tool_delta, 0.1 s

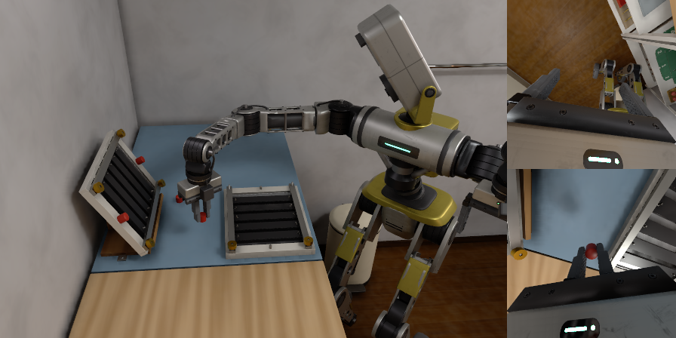R -144 727 914, -1 100 0, 79 1 62, 20. L 501 596 664, 0 100 0, -71 0 71, 110. Base. Camera 818, 0 53 85, 100 0 0

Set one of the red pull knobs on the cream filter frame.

R447536500499499503480 L500500500
